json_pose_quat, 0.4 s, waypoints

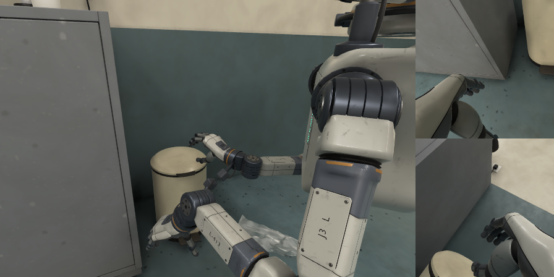R 450 -144 469, 81 -29 -52, 49 -17 86, 45, tips 15 17 124, 21 77 125, 4 77 125, -12 78 122, -27 80 110. L 390 127 310, -7 -13 -99, -99 8 6, 96, tips 15 12 123, 21 -106 124, 4 -106 125, -13 -107 122, -28 -104 102. Camera 138 546 817, 33 -87 -36, -93 -36 1
{"right": {"position": [0.450, -0.144, 0.469], "rotation": [0.401, 0.712, 0.502, 0.283], "gripper": 0.045, "thumb": [0.015, 0.017, 0.124], "index": [0.021, 0.077, 0.125], "middle": [0.004, 0.077, 0.125], "ring": [-0.012, 0.078, 0.122], "little": [-0.027, 0.080, 0.110]}, "left": {"position": [0.390, 0.127, 0.310], "rotation": [0.072, 0.679, -0.730, 0.023], "gripper": 0.096, "thumb": [0.015, 0.012, 0.123], "index": [0.021, -0.106, 0.124], "middle": [0.004, -0.106, 0.125], "ring": [-0.013, -0.107, 0.122], "little": [-0.028, -0.104, 0.102]}}

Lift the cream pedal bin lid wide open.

{"right": {"position": [0.450, -0.144, 0.435], "middle": [0.004, 0.077, 0.126], "ring": [-0.013, 0.078, 0.122]}, "left": {"position": [0.390, 0.127, 0.277]}}
